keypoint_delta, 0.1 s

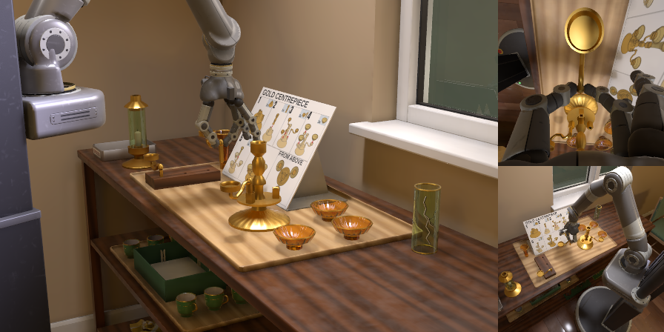R -81 411 1836, -3 100 4, 88 0 47, 9, tips 0 -18 174, 30 95 176, 0 14 176, -30 94 176. Base. Camera 1374, 0 26 97, 100 1 0

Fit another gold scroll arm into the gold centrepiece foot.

R530494453506500506490500498t500523490i500500500m500466482r500500500 B500500500
